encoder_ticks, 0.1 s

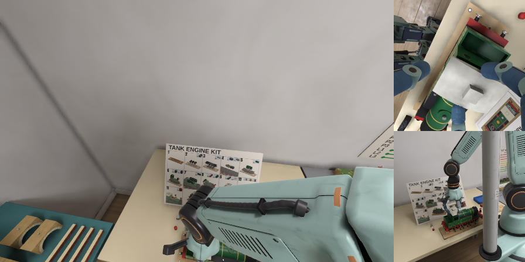R joints -50 0 138 -12 39 60, 179 224 164, 0 -2 -100, 100 -1 0, 64, tips 0 -45 146, 33 17 148, -33 18 148. Torso joints 256. Base. Camera 58 223 716, 77 12 -63, 16 -99 0
1474,2045,3615,1911,2487,2736,64,0,-45,146,33,17,148,-33,18,148,256,0,0,2048

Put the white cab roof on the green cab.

1479,2047,3615,1917,2480,2728,49,0,-45,146,26,16,147,-27,16,147,256,0,0,2048
